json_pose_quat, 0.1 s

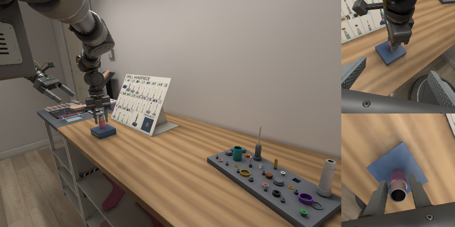R 590 -7 77, 0 0 -100, 57 -82 0, 38. L 542 130 210, 13 -72 -68, -98 -18 0, 110. Camera -221 -543 390, 93 21 -31, 20 -98 -5
{"right": {"position": [0.590, -0.007, 0.077], "rotation": [0.002, 0.955, 0.297, 0.002], "gripper": 0.038}, "left": {"position": [0.542, 0.130, 0.210], "rotation": [0.257, 0.703, -0.587, 0.310], "gripper": 0.110}}

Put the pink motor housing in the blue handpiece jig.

{"right": {"gripper": 0.043}}
